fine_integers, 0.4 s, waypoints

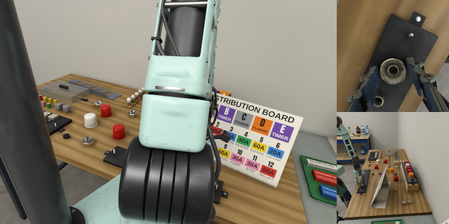R 335 96 39, 11 -7 -99, -51 -86 0, 51. Base. Camera -123 -110 558, 69 53 -49, 64 -76 8
33544,9553,3859,29891,-8114,1959,5054,0,0,0

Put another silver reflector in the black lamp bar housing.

33535,9543,4519,29890,-8129,1979,5973,1,1,0
